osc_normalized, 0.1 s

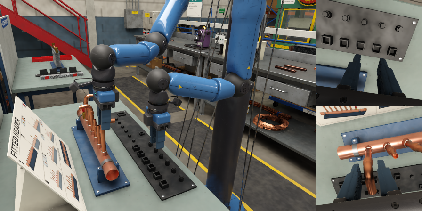R 550 155 199, 5 1 -100, 9 -100 0, 32. L 382 221 129, 0 0 -100, -10 100 0, 32. Base. Camera 647 860 555, -36 -85 -38, -93 38 2

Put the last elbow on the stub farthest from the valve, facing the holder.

[-0.016, -0.002, 0.051, 0.000, 0.000, 0.000, 0.33, 0.000, 0.000, 0.000, 0.000, 0.000, 0.000, 0.31, 0.000, 0.000, 0.000]
